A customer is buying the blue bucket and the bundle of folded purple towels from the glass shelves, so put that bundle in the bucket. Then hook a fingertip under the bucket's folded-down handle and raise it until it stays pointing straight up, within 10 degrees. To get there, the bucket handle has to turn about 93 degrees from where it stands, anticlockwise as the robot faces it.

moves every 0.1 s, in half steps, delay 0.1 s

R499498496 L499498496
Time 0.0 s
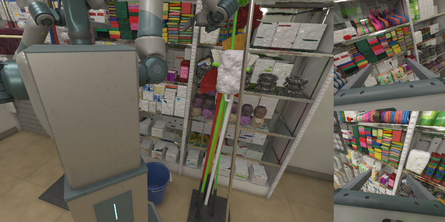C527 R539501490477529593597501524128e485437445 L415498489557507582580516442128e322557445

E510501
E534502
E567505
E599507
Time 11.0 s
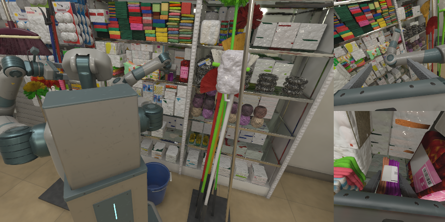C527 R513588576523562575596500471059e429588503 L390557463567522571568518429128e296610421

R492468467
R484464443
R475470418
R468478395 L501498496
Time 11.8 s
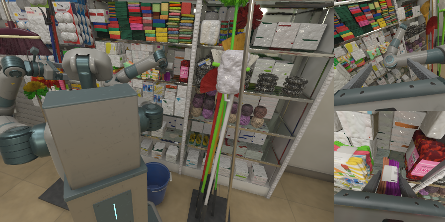C527 R506581551523561576596500471059e419583496 L390557463567522571568518429128e296610421

R467494390e456478456
R474496412e465482463
R484498439e475488474
R492498467
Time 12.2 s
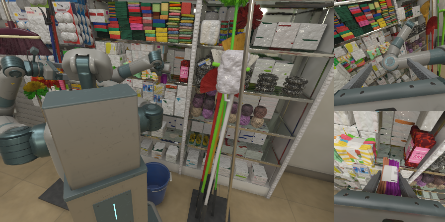C527 R500580534523561576596500471059e412579489 L390557463567522571568518429128e296610421

hold
hold
hold
hold
R503516496498494502500
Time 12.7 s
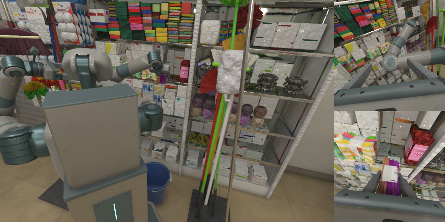C527 R500580532523562575596500471059e411578487 L390557463567522571568518429128e296610421

R505536493494488503500
R506568489487480504500
R506594485481472505500
R507614479477466505500e540500536
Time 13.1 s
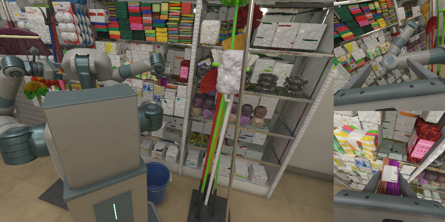C527 R500587531516565574598500479059e413578489 L390557463567522571568518429128e296610421

R509624477477464507500e537468525
R507630475475462507500e538440515
R506634473475460509500e544430518
R504636470475460507500e556432522
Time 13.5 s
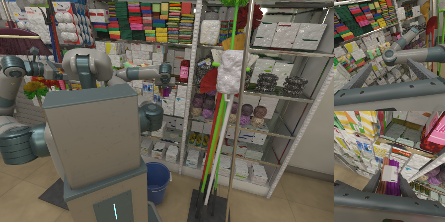C527 R501608528499575567600502499059e419574494 L390557463567522571568518429128e296610421

R504638470477460507500e567434527
R502636468477460507500e579438531
R500636468477460507500e581468539
R498634467479460507500e580514549
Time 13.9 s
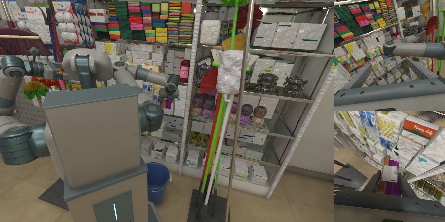C527 R502631523482582554597508521059e431562499 L390557463567522571568518429128e296610421

R498634467481460507500e575550555
R501634466483462508500e576554553
R501634466483462508500e570562548
R499632466485464508500e561580543
